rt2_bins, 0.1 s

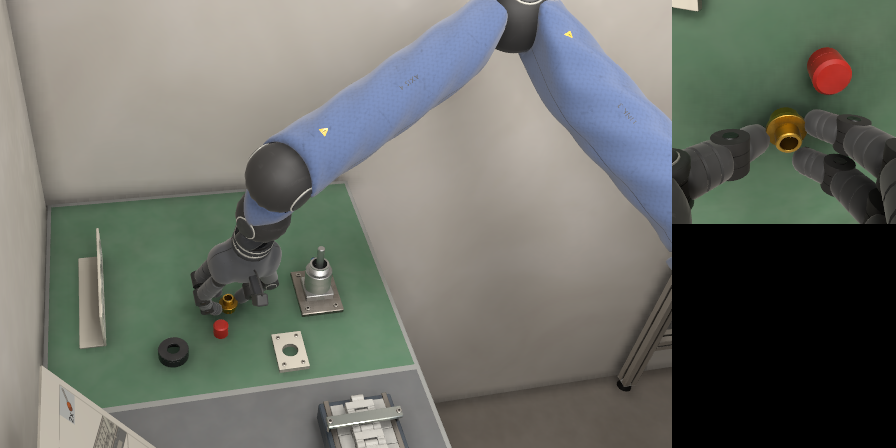R 843 -266 28, 27 -21 -94, 81 58 10, 21, tips 0 -22 176, 15 24 178, -15 18 176. Base. Camera 522 580 1007, 14 -73 -66, -96 -26 9

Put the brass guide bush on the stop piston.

0 127 128 142 128 129 130 246 128 127 129 128 128 128 128 128 128 128 128 128
